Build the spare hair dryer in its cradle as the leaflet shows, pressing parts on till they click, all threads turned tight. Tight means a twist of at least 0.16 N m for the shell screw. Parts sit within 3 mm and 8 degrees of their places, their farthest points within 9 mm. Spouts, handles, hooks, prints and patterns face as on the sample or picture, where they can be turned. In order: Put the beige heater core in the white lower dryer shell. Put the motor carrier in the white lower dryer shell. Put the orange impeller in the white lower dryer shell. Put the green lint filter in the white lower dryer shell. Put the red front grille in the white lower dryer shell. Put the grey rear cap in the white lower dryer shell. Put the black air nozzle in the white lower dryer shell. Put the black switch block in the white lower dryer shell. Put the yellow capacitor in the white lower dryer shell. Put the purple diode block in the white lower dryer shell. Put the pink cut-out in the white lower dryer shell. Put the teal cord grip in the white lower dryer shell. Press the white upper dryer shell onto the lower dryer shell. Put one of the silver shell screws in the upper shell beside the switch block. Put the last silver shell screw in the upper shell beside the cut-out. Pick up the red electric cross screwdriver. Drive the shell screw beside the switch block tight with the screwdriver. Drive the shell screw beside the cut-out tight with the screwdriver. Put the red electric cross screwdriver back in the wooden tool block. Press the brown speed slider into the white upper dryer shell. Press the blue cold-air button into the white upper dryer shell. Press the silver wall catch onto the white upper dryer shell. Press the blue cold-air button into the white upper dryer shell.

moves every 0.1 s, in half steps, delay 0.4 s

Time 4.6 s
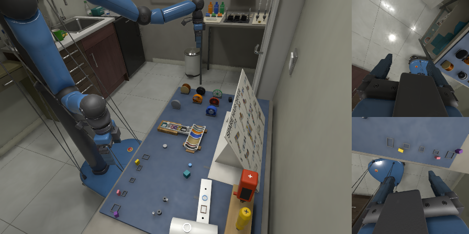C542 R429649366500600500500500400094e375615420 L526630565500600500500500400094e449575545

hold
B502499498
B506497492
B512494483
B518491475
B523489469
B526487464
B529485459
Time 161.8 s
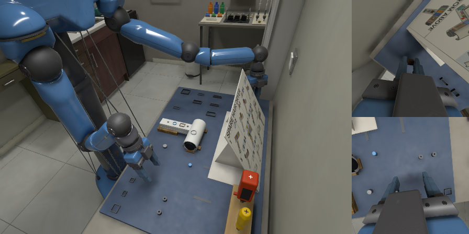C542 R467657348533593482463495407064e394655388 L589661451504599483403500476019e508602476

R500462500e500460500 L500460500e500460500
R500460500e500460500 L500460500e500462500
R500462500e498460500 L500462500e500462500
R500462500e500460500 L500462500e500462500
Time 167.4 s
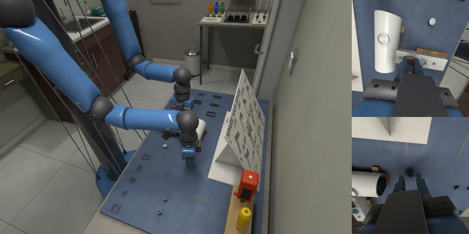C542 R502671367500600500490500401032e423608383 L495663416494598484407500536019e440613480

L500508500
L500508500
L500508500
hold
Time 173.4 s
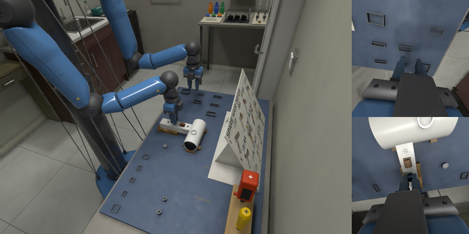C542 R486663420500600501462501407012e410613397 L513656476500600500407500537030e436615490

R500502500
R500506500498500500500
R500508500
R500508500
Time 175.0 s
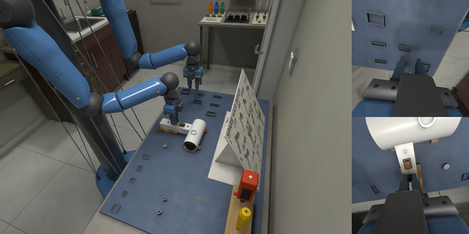C542 R486665420500600500462500407012e410613397 L513656476500600500407500537030e436615490

hold
hold
R500514500
R500504500
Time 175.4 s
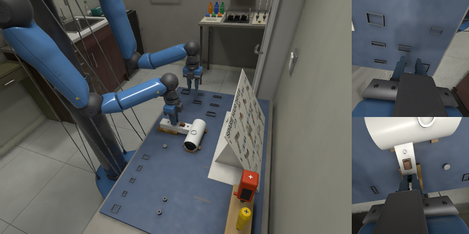C542 R486666420501600500462500407012e410613397 L512656476500600500407501537030e436615490

R500498500
R500494500
hold
hold
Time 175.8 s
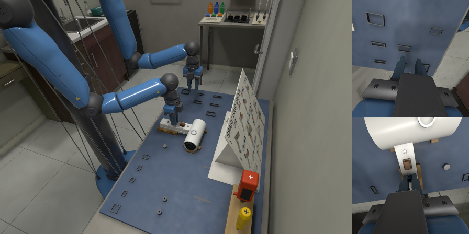C542 R486666420501600500462500407012e410613397 L513656476500600500407500537030e436615490

hold
L500500500
hold
hold
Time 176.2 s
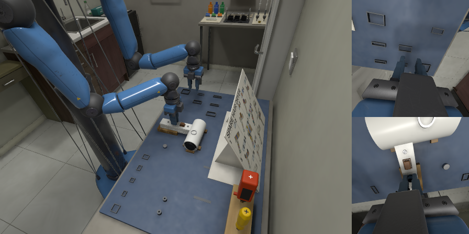C542 R486665420500600500462500407012e410613397 L513656476500600500407500537030e436615490

hold
hold
hold
R500502500
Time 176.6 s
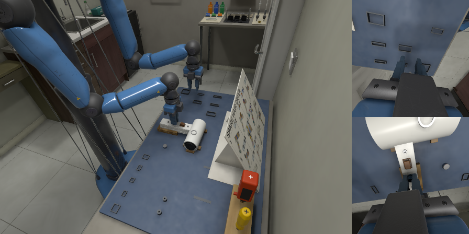C542 R486665420500600500462500407012e410613397 L513656476500600500407500537030e436615490

R500506500500500500512
hold
hold
hold
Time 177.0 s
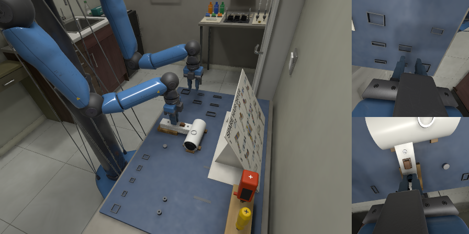C542 R486665420500600500462500407012e410613397 L513656476500600500407500537030e436615490

hold
hold
R500498500
R500484500
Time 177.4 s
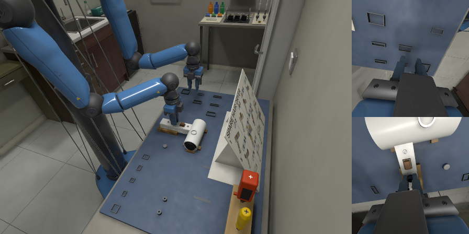C542 R486666420500600500462500407021e410613397 L513656476500600500407500537030e436615490

R500470500
R500476500
R500490500
hold
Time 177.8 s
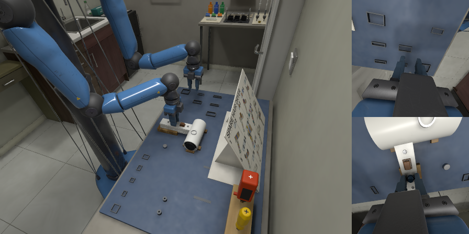C542 R486665420500600500462500407024e410613397 L513656476500600500407500537030e436615490

hold
R500500500500500502476
hold
hold
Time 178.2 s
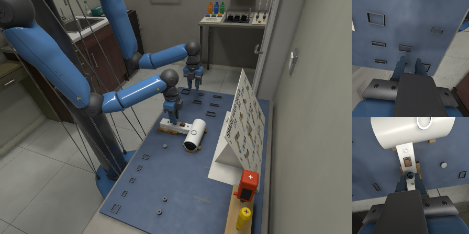C542 R486661420500600500462500407024e410613397 L513656476500600500407500537030e436615490

hold
hold
hold
hold
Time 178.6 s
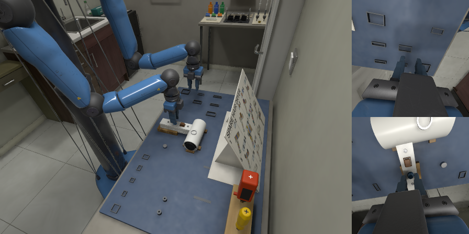C542 R486661420499600500462500407015e411613397 L513656476500600500407500537030e436615490

hold
R498506500
R498514500
R500518500
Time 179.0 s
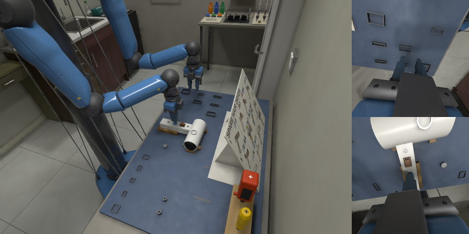C542 R486661420499600500462500407000e411613397 L513656476500600500407500537030e436615490

R500520500
R500528500
R500534498
R500534500
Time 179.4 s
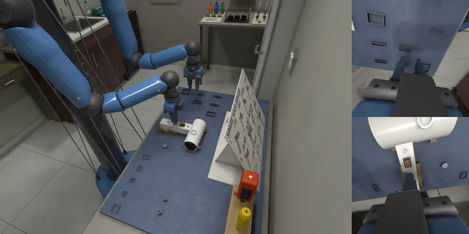C542 R486663420499600500462500407000e410613397 L513656476500600500407500537030e436615490

hold
hold
hold
R500512500
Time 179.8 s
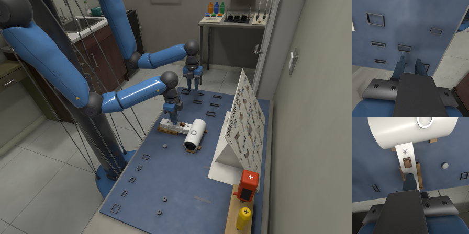C542 R486663420501600500462500407000e411612397 L512656476501600500407501537030e436615490

R500494500
R500490500
R500490498
R491486490
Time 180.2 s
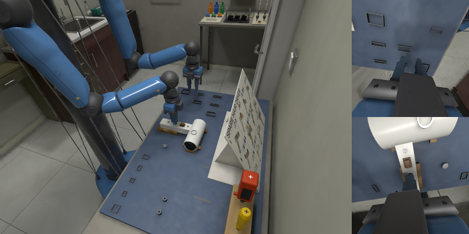C542 R486663420500600500462500407000e411612397 L512656476500600500407501537030e436615490

R486480477
R476488450500498498500
R465502424500498500538
R458516413
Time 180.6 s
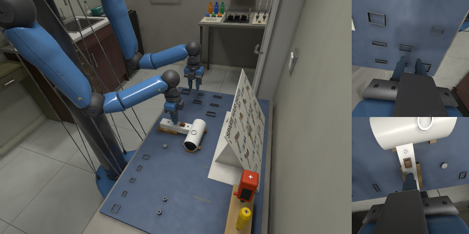C542 R486662420499600500463500407000e411613397 L513656476500600500407500537030e436615490

R459528417
R468540436
R479546458
R488540478498498499500
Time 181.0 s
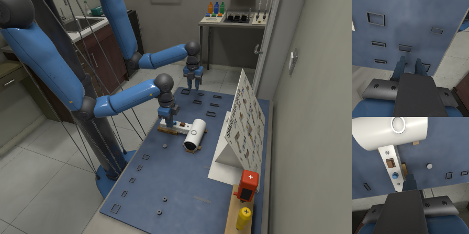C542 R480660407500600500463500407000e404614394 L513656476500600500407500537030e436615490

R496530493
R500516498500500500500
R500504500
hold
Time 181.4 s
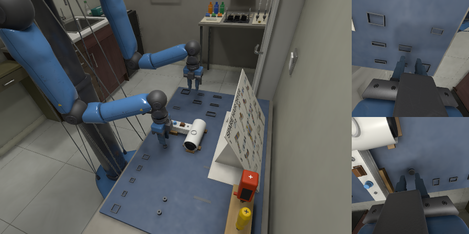C542 R474669394500600500463500407034e395615391 L513656475500600500407500537030e436615490

hold
R500500500
hold
hold
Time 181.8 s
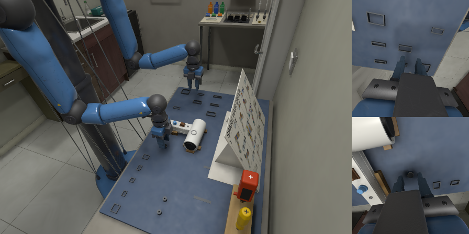C542 R474672394500600500464500407038e394615391 L513656476500600500407500537030e436615490

R500510500
R500520500
R500522500
R500518500
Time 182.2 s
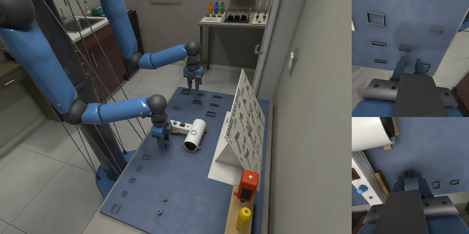C542 R474672394500600500464500407038e394615391 L513656476500600500407500537030e436615490

R500510500
R500504500500500500471
hold
hold
